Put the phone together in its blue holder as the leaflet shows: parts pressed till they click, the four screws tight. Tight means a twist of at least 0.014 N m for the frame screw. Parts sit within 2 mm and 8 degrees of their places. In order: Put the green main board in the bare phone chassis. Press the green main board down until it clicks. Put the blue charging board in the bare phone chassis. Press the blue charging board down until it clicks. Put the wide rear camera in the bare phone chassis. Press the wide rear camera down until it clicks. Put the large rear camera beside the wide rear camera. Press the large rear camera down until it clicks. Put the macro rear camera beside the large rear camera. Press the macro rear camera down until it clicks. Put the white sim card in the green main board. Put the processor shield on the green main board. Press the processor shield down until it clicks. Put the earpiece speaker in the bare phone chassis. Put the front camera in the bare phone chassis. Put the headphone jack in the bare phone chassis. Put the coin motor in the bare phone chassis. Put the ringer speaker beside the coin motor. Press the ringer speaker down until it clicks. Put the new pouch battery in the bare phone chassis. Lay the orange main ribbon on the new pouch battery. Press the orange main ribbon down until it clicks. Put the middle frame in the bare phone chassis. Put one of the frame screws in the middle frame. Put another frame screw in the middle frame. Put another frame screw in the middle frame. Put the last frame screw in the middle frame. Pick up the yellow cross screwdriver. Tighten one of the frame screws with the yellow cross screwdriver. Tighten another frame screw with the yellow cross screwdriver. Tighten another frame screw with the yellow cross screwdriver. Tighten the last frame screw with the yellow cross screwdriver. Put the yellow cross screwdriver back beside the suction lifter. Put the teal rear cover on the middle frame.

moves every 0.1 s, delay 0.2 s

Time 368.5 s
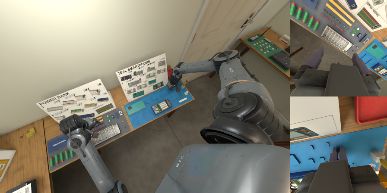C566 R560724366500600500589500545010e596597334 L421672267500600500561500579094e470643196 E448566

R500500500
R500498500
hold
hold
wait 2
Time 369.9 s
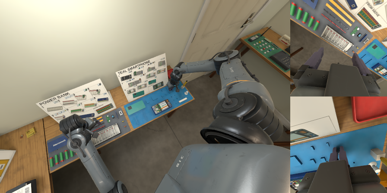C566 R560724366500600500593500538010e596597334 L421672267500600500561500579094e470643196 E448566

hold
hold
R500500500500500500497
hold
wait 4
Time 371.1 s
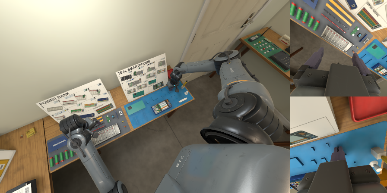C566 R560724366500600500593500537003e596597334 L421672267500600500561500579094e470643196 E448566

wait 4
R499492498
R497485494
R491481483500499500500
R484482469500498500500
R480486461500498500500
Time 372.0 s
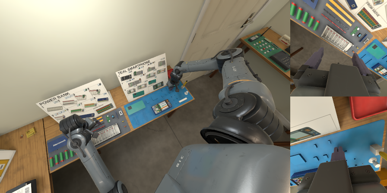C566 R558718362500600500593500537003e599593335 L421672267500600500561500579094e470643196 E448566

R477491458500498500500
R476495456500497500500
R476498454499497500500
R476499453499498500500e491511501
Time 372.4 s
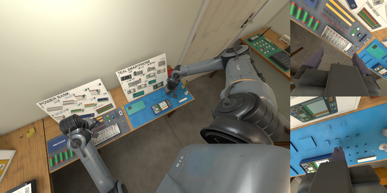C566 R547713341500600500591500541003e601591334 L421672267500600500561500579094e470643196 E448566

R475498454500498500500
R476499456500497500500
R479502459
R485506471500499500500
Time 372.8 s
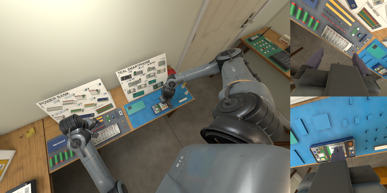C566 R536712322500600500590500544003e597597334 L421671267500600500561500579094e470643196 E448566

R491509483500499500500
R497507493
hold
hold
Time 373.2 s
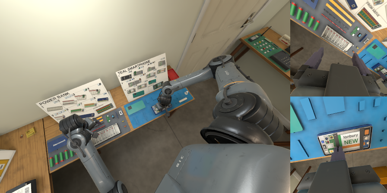C567 R533715315500600500589500545003e593603333 L421671267500600500561500579094e470643196 E448566

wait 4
R499502501
R499503501
R500502500
hold
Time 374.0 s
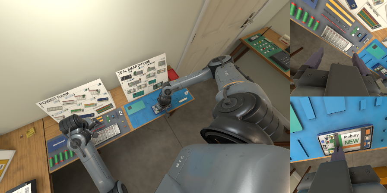C566 R533716315500600500589500545003e593604333 L421671267500600500561500579094e470643196 E448566

hold
hold
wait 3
R500500500500503500500
R500500500500505500500
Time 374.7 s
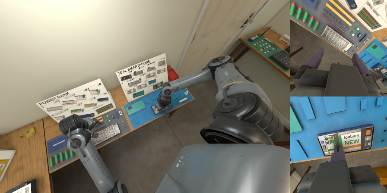C566 R533716315500600500589500545003e593604333 L421671267500600500561500579094e470643196 E448566

hold
hold
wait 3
R500502500
R500503500
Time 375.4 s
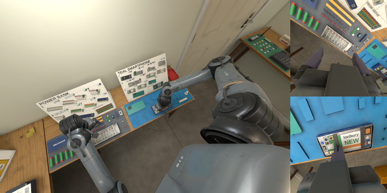C566 R533716315500600500591500541003e593604333 L421671267500600500561500579094e470643196 E448566

hold
hold
hold
hold
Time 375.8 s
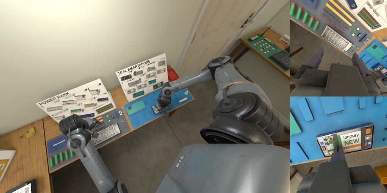C567 R533717315500600500591500541003e593604332 L421671267500600500561500579094e470643196 E448566

hold
hold
hold
R500500500500500500510
R500500500500500500507
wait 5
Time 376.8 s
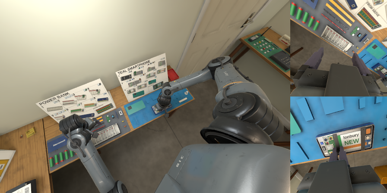C566 R533717315500600500591500541010e593604332 L421671267500600500561500579094e470643196 E448566

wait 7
R501493501
R504487503
R516486512
R529489520
R538495526
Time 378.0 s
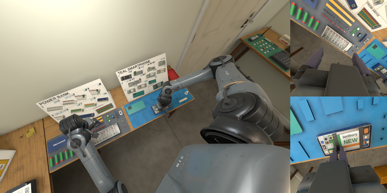C567 R534713316500600500591500541010e596600333 L421671267500600500561500579094e470643196 E448566

R541500528
R542502529
R542503530
R543503531
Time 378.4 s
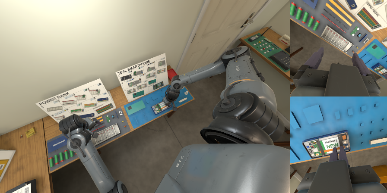C566 R551711328500600500591500541010e605587333 L421671267500600500561500579094e470643196 E448566

R543503530
R542504529
R540506528
R536510525
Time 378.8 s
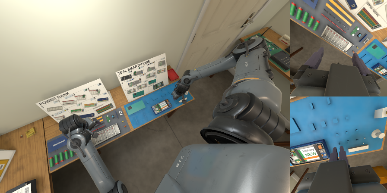C566 R570713341500600500591500541010e609579333 L421671267500600500561500579094e470643196 E448566

R531514522
R521516514
R511514507
R503509503
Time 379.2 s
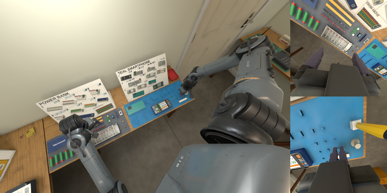C566 R585718352500600500591500541010e610581332 L421671267500600500561500579094e470643196 E448566

R501503501
hold
hold
hold
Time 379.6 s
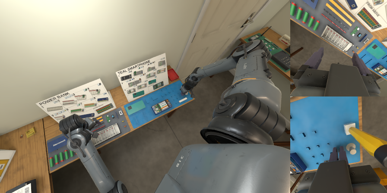C567 R586721353500600500591500541010e609583332 L421671267500600500561500579094e470643196 E448566

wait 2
R500504500
R500507499
R500507499
R500505500
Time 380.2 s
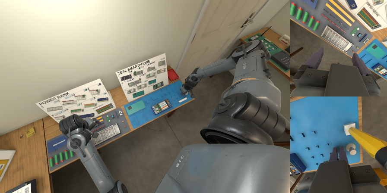C566 R586723353500600500591500541010e609584332 L421671267500600500561500579094e470643196 E448566

hold
R500501500
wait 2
R500500500
R500498500
hold
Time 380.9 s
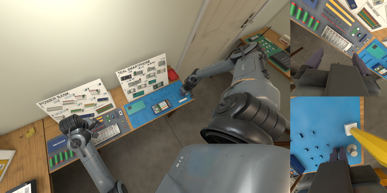C566 R586724353500600500591500541010e609585332 L421671267500600500561500579094e470643196 E448566

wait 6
R500500500500500500497
hold
hold
hold
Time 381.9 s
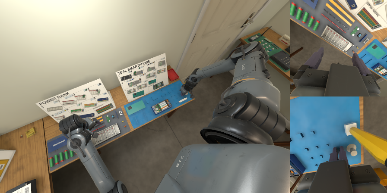C566 R586723353500600500591500541009e609584332 L421671267500600500561500579094e470643196 E448566

hold
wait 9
R498492499500500500497
R495484496
R485480489
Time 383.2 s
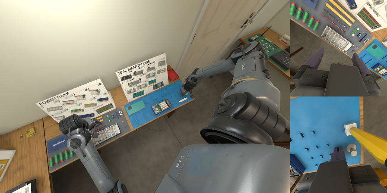C566 R586723353500600500591500541004e609583332 L421671267500600500561500579094e470643196 E448566

R474481479500499500506
R466487472
R463492470500499500500
R460496468499498500500
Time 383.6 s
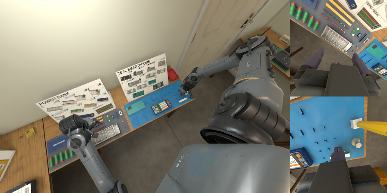C566 R576714344500600500591500542003e610578332 L421671267500600500561500579094e470643196 E448566

R459498468
R460500468500498500500e488519503
R463501471
R473504479
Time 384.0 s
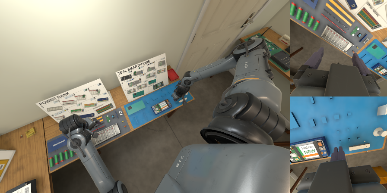C566 R559713330500600500590500545003e606585333 L421671267500600500561500579094e470643196 E448566

R485508487
R494506495
hold
hold
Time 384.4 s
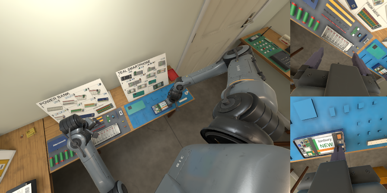C567 R551715324500600500589500545003e603591333 L421672267500600500561500579094e470643196 E448566

hold
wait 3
R500502500
R500504500
hold
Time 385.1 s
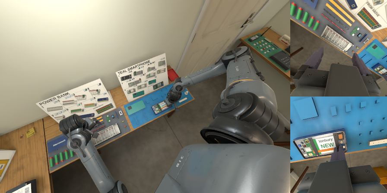C566 R551715324500600500589500545003e603592333 L421671267500600500561500579094e470643196 E448566

hold
hold
hold
hold
hold
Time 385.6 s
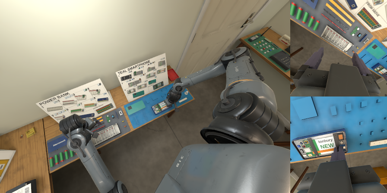C566 R551716324500600500589500545003e603592333 L421671267500600500561500579094e470643196 E448566

hold
R500500501500499500500
hold
R500500500500499500500
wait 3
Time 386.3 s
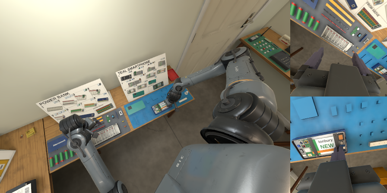C566 R551716324500600500589500546003e603592333 L421671267500600500561500579094e470643196 E448566

hold
R500500500500504500500
R500500500500507500500
R500500500500505500500
R500500500500502500500
hold
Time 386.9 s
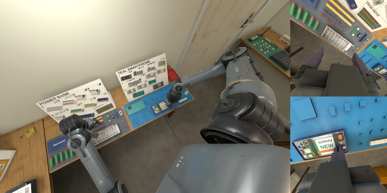C566 R551716324500600500591500541003e603592333 L421671267500600500561500579094e470643196 E448566

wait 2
R499501500
R499502500
hold
R500501500
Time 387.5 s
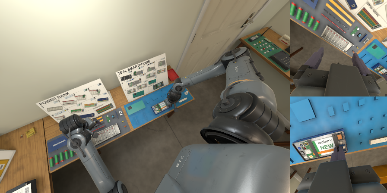C566 R550717324500600500592500540003e602593333 L421671267500600500561500579094e470643196 E448566

hold
hold
hold
hold
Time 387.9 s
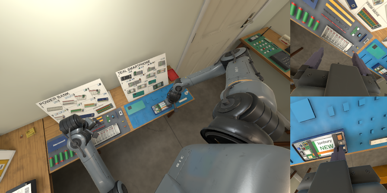C566 R550717324500600500592500540003e602593333 L421671267500600500561500579094e470643196 E448566

hold
R500500500500500500510
R500500500500500500507
hold
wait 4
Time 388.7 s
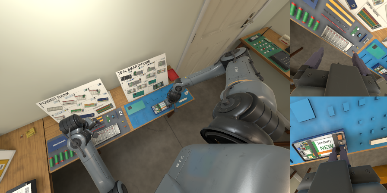C566 R550717324500600500592500540013e602593333 L421671267500600500561500579094e470643196 E448566

hold
hold
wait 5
R502493501
R506487504
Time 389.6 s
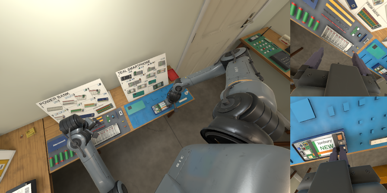C566 R550717324500600500592500540010e602593333 L421671267500600500561500579094e470643196 E448566

R518488512
R530492519
R540497525
R544502528
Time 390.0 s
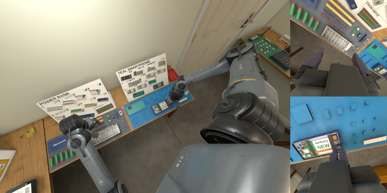C566 R560712330500600500592500540010e607585333 L421671267500600500561500579094e470643196 E448566

R544504528
R542506527
R539510525
R534513521
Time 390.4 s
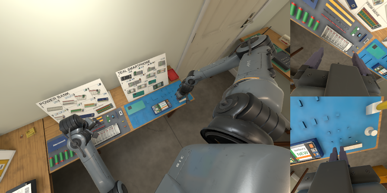C566 R579714342500600500592500540010e610577332 L421671267500600500561500579094e470643196 E448566

R522516513
R510516506
R503510502
hold
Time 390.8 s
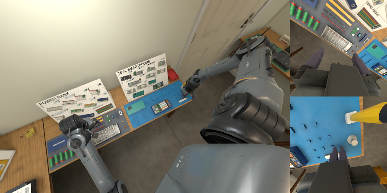C566 R587720347500600500592500540010e610580332 L421671267500600500561500579094e470643196 E448566

hold
hold
hold
hold
hold
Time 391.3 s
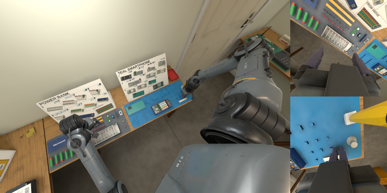C566 R587721348500600500592500540010e610581332 L421671267500600500561500579094e470643196 E448566

R500504500
R500508500
R500508499
R500505500
R500503500
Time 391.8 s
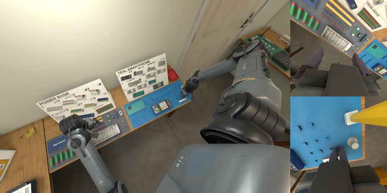C566 R587724347500600500592500540010e609583332 L421671267500600500561500579094e470643196 E448566

hold
hold
R500500500
R500498500
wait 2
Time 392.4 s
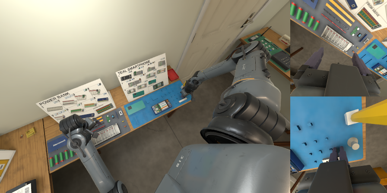C566 R587724347500600500592500540010e609583332 L421672267500600500561500579094e470643196 E448566

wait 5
R500499500500499500500
hold
R500500500500499500500
hold
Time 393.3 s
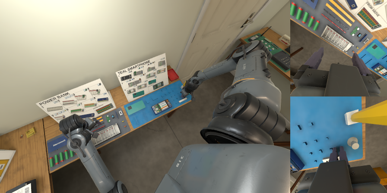C566 R587723347500600500591500541010e610583332 L421671267500600500561500579094e470643196 E448566

hold
hold
hold
R500500500500500500496
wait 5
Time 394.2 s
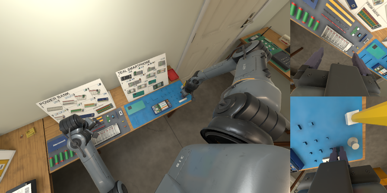C566 R587723347500600500591500541003e610583332 L421671267500600500561500579094e470643196 E448566

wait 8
R499492500500498500500
R498484499500494500500
R493481498500482500500
R486482495499470501500
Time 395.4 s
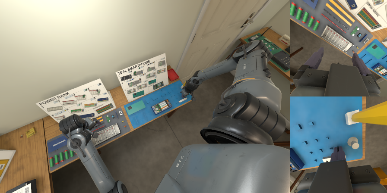C567 R587720347500600500589500545004e610580332 L421671267500600500561500579094e470643196 E448566

R482487494499462501500
R481492494499458501500
R480496493499456501500
R479498493499455500500
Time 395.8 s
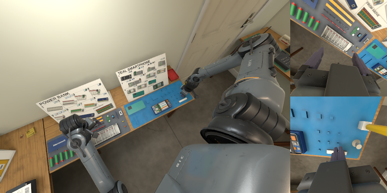C566 R581714345499600499560501580004e611576332 L421672267500600500561500579094e470643196 E448566

R479499493498454500500
R479500492498454500500
R479500492499454500500
R479499492499454500500
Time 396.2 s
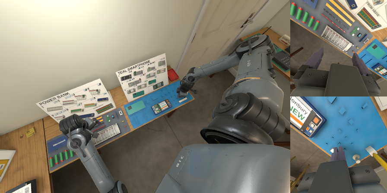C567 R572713342500600496495504600004e609580333 L421671267500600500561500579094e470643196 E448566

R479499493499454499500
R479499493499454499500
R479499493499454499500e488511504
R480499493499454499500e486510505
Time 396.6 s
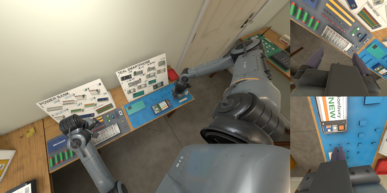C567 R561713338504600496425506566004e605585334 L421671267500600500561500579094e470643196 E448566

R479499493500454498500
R480500492500454498500
R480501492500455499500
R481502493500459499500
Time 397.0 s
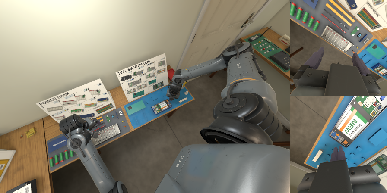C566 R553712335508600499401508511004e600590335 L421672267500600500561500579094e470643196 E448566

R487506495500470499500
R492509497500482499500
R497506500
R499502500500498500500
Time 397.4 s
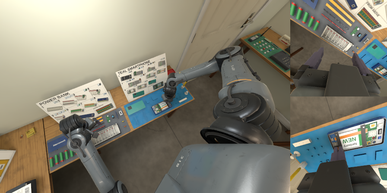C566 R547714333509600504410510458004e595595336 L421672267500600500561500579094e470643196 E448566

hold
hold
hold
hold
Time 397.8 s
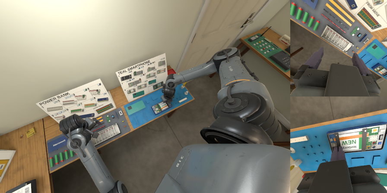C566 R546715333509600504411510455004e595595336 L421672267500600500561500579094e470643196 E448566

hold
R500501500
R500503500
hold
R500501500
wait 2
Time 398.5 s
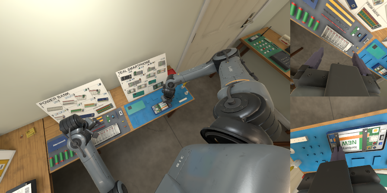C566 R546716333509600504411510455004e595596336 L421672267500600500561500579094e470643196 E448566

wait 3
R500500500500497500500
R500500500499494500500
hold
R500500501500498500500
R500500500
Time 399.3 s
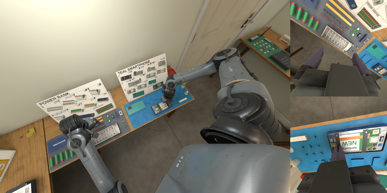C566 R546716333509600504414509450004e595595336 L421672267500600500561500579094e470643196 E448566

hold
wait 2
R500501500
R500502500
R500502500
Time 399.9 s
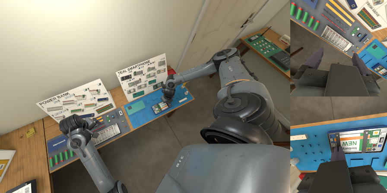C566 R546716333509600504414509449004e595595336 L421672267500600500561500579094e470643196 E448566

hold
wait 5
R500500500500500500506
hold
hold
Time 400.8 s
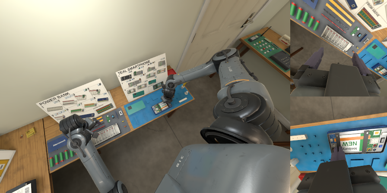C566 R546717333509600504414509449004e595596336 L421672267500600500561500579094e470643196 E448566

hold
hold
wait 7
R502493500
R506487500
